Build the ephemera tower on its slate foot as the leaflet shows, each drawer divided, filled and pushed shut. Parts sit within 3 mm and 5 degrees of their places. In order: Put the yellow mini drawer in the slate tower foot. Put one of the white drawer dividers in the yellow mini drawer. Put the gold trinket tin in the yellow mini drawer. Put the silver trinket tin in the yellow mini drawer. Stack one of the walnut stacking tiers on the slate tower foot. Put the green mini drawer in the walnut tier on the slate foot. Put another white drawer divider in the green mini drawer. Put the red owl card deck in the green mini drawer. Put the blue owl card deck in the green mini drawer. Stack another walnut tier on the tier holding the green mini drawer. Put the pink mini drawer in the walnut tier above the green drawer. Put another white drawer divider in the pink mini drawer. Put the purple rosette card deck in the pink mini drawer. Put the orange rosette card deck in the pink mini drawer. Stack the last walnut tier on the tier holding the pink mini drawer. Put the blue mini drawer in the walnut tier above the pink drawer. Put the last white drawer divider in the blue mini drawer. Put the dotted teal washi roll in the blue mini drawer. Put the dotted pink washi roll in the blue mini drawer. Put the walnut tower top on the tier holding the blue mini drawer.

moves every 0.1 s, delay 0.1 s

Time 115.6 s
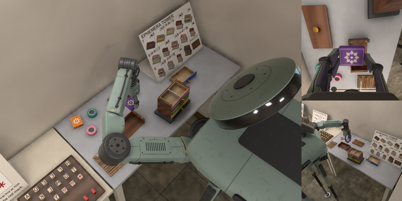C554 R486759442499600500572501430061e471707352

R549479511500497499500e496498523
R550483511500497499500e498493526
R551487511500496499500e502488528
R553492512500496499500e499496534
R551496511500497499500e499499536
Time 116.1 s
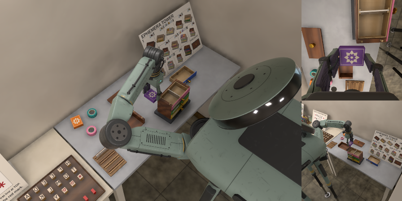C554 R510752447499600500576501435061e471703366

R548502510500497499500e500500536
R541506509e499506535
R527510506500498499500e497511526
R511512503
R503508500
